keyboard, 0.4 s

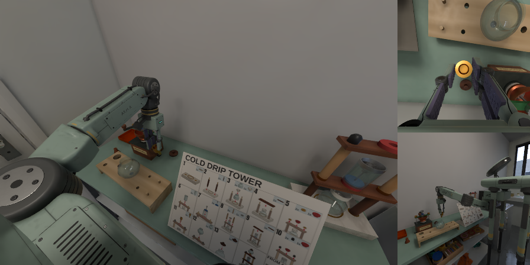R -193 381 447, -5 100 -9, -92 -1 39, 30. Base. Camera 1348, 0 57 82, 100 0 0

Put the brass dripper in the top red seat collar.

> d94 r12 s23 q9 x13
